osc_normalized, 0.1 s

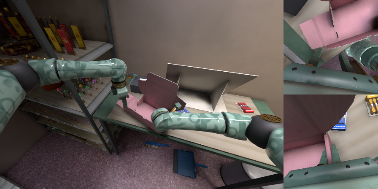R 518 -70 34, 58 -24 -78, -44 -90 -5, 9. L 533 189 119, 4 -2 -100, -85 -53 -2, 56. Base. Head 11 43. Camera 160 16 547, 71 14 -69, 19 -98 0

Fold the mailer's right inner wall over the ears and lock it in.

[0.006, -0.038, 0.001, 0.006, -0.004, 0.013, 1.00, -0.019, 0.004, 0.007, -0.006, 0.000, 0.191, -0.02, 0.000, 0.000, 0.000, 0.000, 0.000]
